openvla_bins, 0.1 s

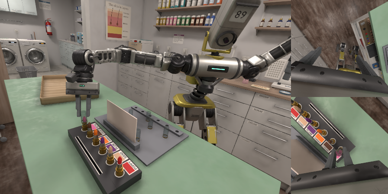R -238 63 564, -4 100 9, -98 -2 -18, 21. L 632 -78 602, -9 92 37, -99 -6 -9, 110. Base. Camera 398, 9 -92 -37

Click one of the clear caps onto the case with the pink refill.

128 130 129 128 128 128 0 128 128 128 128 128 128 255 128 128 128
